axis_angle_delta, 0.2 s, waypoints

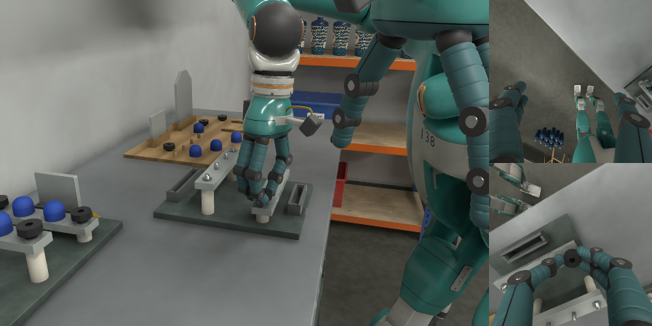R 466 -62 915, 5 2 -100, 90 43 5, 17, tips 0 -17 144, 12 17 146, -12 18 146. L 508 232 1075, 0 0 -100, 0 -100 0, 126, tips 0 75 145, 12 -74 147, -12 -74 147. Base. Camera 736 435 1180, -40 -84 -36, -91 42 2

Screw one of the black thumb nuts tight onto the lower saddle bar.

right position: 0.0 0.1 0.0; rotation: 0.01 -0.01 -1.00 27.0; gripper: 0.3; thumb: 0.0 1.8 -0.8; index: 0.0 -1.5 -0.6; middle: 0.0 -1.6 -0.7
left position: 0.0 0.0 0.1
base: 0.0 0.0 0.0
